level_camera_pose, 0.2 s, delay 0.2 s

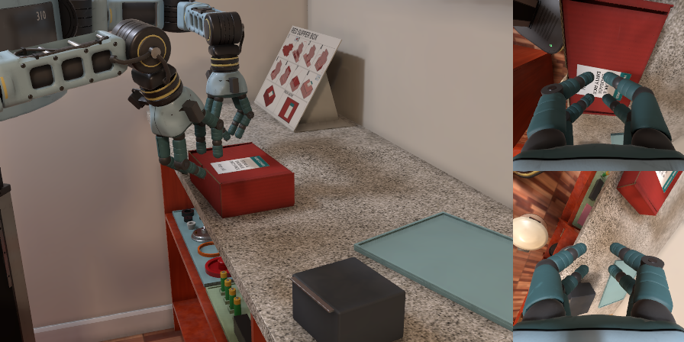R -101 313 963, 30 88 37, 55 -47 69, 31, tips 18 -24 131, 19 23 131, -19 23 131, -19 -23 131. L -71 367 1317, 1 100 -3, 89 0 46, 11, tips 19 14 131, 19 -14 131, -19 -14 131, -19 14 131. Base. Camera 1389, -1 33 94, 100 3 0
R475578491530588537555453569031t500500500i500500500m500500500r500500500 L482592579501600497589500546011t500500500i500500500m500500500r500500500 B500500500

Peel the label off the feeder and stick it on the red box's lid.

R475578491530588536555453569030t501500500 L484584602503599491594500535012
